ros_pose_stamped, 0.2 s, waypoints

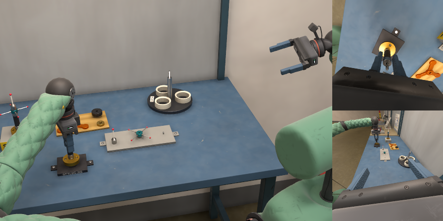R 710 -253 1141, 22 93 -28, 95 -15 26, 110. L 724 501 948, 0 0 -100, 99 16 0, 28. Camera -530 570 1863, 80 -26 -54, -32 -95 -1
right_pose: {position: {x: 0.7098, y: -0.2533, z: 1.1414}, orientation: {x: -0.555, y: -0.576, z: -0.517, w: 0.306}}
right_gripper: {position: 0.1100}
left_pose: {position: {x: 0.7238, y: 0.5014, z: 0.9479}, orientation: {x: -0.648, y: -0.762, z: -0.001, w: 0.000}}
left_gripper: {position: 0.0280}

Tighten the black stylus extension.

right_pose: {position: {x: 0.7097, y: -0.2536, z: 1.1415}, orientation: {x: -0.555, y: -0.576, z: -0.517, w: 0.305}}
left_pose: {position: {x: 0.7240, y: 0.5012, z: 0.9475}, orientation: {x: -0.645, y: -0.764, z: -0.001, w: 0.000}}
left_gripper: {position: 0.0000}
